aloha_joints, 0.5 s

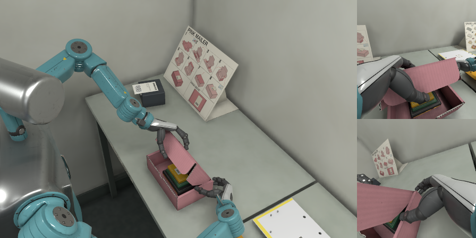R joints 46 28 -34 66 99 -56 15, 576 -114 65, -27 88 -38, 96 20 -22, 75, tips 23 2 125, 21 92 125, 4 91 125. L joints 107 35 -118 114 30 -35 132, 519 19 152, 2 -64 -77, -100 -3 0, 70, tips 15 -6 124, 22 -89 125, 6 -93 125. Torso joints 294. Base. Camera 124 -707 1037, 37 65 -66, 87 -49 0
[1.874, 0.618, -2.060, 1.990, 0.529, -0.618, 2.307, 0.73, 0.015, -0.006, 0.124, 0.022, -0.089, 0.125, 0.006, -0.093, 0.125, 0.798, 0.489, -0.595, 1.154, 1.727, -0.969, 0.270, 0.78, 0.023, 0.002, 0.125, 0.021, 0.092, 0.125, 0.004, 0.091, 0.125, 0.294, 0.000, 0.000, 0.000]

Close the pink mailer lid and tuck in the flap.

[1.536, 0.652, -1.977, 2.064, -0.142, -0.878, 2.454, 0.58, 0.016, -0.018, 0.124, 0.021, -0.082, 0.125, 0.004, -0.086, 0.125, 0.782, 0.475, -0.591, 1.132, 1.719, -0.948, 0.212, 0.62, -0.006, 0.022, 0.121, 0.022, 0.092, 0.125, 0.004, 0.092, 0.125, 0.293, 0.000, 0.000, 0.000]
